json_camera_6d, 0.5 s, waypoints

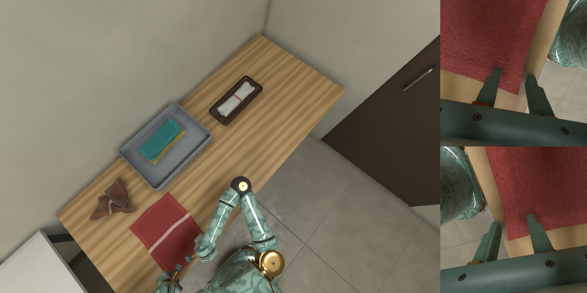R -67 476 1070, -5 31 95, -69 -69 19, 39. L -219 617 1024, -2 27 96, 74 65 -17, 37. Base. Camera 1180, -2 -33 -94
{"right": {"position": [-0.067, 0.476, 1.070], "rotation": [-0.718, 0.652, -0.245, -0.695, -0.694, 0.189], "gripper": 0.039}, "left": {"position": [-0.219, 0.617, 1.024], "rotation": [0.673, -0.707, 0.216, 0.739, 0.652, -0.170], "gripper": 0.037}, "base": [0.000, 0.000, 0.000]}

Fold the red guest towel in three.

{"right": {"position": [-0.069, 0.475, 1.073], "rotation": [-0.717, 0.653, -0.242, -0.696, -0.690, 0.200], "gripper": 0.027}, "left": {"position": [-0.221, 0.616, 1.028], "rotation": [0.673, -0.705, 0.223, 0.739, 0.648, -0.182], "gripper": 0.027}, "base": [0.000, 0.000, 0.000]}
